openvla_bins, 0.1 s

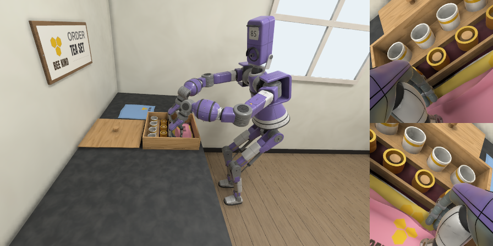R -63 -9 1228, 21 84 50, -97 23 2, 24, tips 15 27 124, 21 66 125, 4 66 125, -13 66 121. L -45 83 1070, 21 84 50, 97 -23 -2, 23, tips 15 -28 125, 21 -66 126, 4 -66 125, -13 -66 122. Base. Camera 648, 10 -87 -49

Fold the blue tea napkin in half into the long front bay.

127 125 126 128 128 129 63 128 128 128 128 128 128 128 128 128 128 128 128 127 125 126 128 128 128 62 128 128 128 128 128 128 128 128 128 128 128 128 128 128 128
